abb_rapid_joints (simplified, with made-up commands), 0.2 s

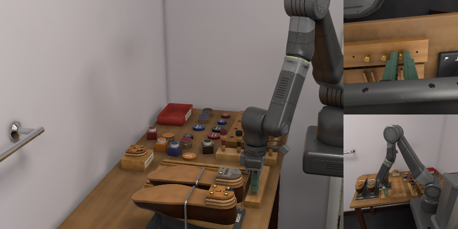R joints -63 46 105 0 29 63, 303 335 44, 0 0 -100, 0 100 0, 9. Torso joints 489. Base. Camera 128 1652 783, 30 -89 -35, -95 -30 -4
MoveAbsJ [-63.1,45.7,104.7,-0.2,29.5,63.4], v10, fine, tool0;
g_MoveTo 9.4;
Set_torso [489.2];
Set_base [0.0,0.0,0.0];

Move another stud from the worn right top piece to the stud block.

MoveAbsJ [-63.1,45.8,104.7,-0.2,29.5,63.4], v10, fine, tool0;
g_MoveTo 24.4;
